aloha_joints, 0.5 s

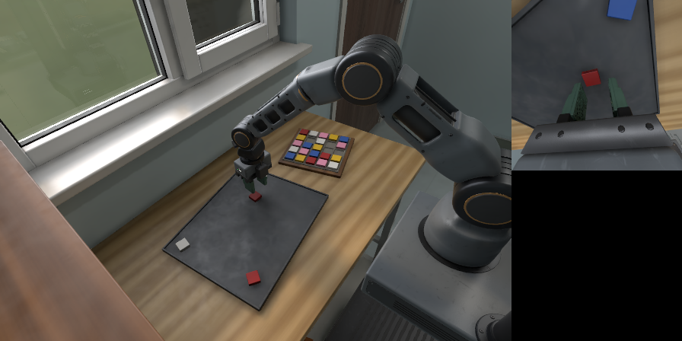R joints -12 46 87 0 47 20, 568 109 64, -1 0 -100, -13 -99 0, 37. Torso joints 479. Base. Camera 106 545 689, 54 -51 -67, -75 -66 -9
[-0.211, 0.802, 1.518, -0.001, 0.828, 0.346, 0.40, 0.479, 0.000, 0.000, 0.000]

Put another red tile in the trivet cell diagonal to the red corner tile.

[-0.238, 0.845, 1.498, 0.003, 0.799, 0.296, 0.40, 0.479, 0.000, 0.000, -0.001]
